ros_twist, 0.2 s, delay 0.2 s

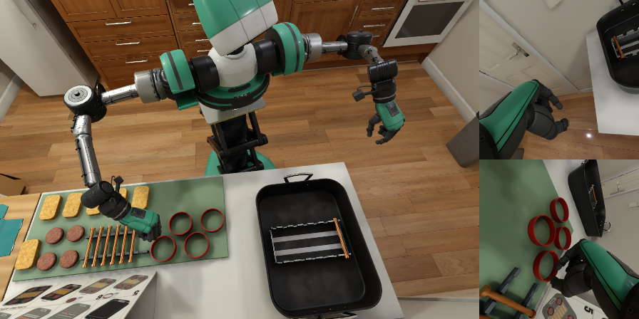R 466 -462 88, 41 -25 -88, 27 95 -15, 5, tips 15 32 124, 15 62 126, 6 43 74, -10 40 66, -21 39 60. L 466 350 202, 0 0 -100, -98 -18 0, 10, tips 15 -29 124, 15 -64 125, 7 -44 74, -10 -40 66, -21 -39 59. Base. Camera 731 -235 846, -48 17 -86, 37 93 -2

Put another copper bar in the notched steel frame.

right_twist: {linear: {x: -0.040, y: -0.108, z: -0.051}, angular: {x: -0.09, y: 0.02, z: 0.01}}
right_gripper: {position: 0.005}
right_thumb: {thumb_x: 0.000, thumb_y: 0.000, thumb_z: 0.000}
right_index: {index_x: 0.000, index_y: 0.000, index_z: 0.000}
right_middle: {middle_x: 0.000, middle_y: 0.000, middle_z: 0.000}
right_ring: {ring_x: 0.000, ring_y: 0.000, ring_z: 0.000}
right_little: {little_x: 0.000, little_y: 0.000, little_z: 0.000}
left_twist: {linear: {x: 0.000, y: 0.000, z: 0.000}, angular: {x: 0.00, y: 0.00, z: 0.00}}
left_gripper: {position: 0.010}
left_thumb: {thumb_x: 0.000, thumb_y: 0.000, thumb_z: 0.000}
left_index: {index_x: 0.000, index_y: 0.000, index_z: 0.000}
left_middle: {middle_x: 0.000, middle_y: 0.000, middle_z: 0.000}
left_ring: {ring_x: 0.000, ring_y: 0.000, ring_z: 0.000}
left_little: {little_x: 0.000, little_y: 0.000, little_z: 0.000}
cmd_vel: {linear: {x: 0.000, y: 0.000}, angular: {z: 0.00}}
